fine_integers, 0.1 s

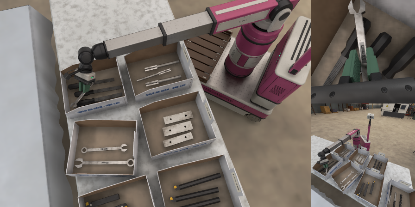R 611 898 66, -12 62 -78, 98 -2 -17, 15. Camera 10 1186 1187, 19 -33 -93, -87 -49 -1
61052,89770,6571,-18574,-17081,-4663,1526

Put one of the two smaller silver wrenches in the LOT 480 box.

61081,89757,5831,-18568,-17083,-4671,0
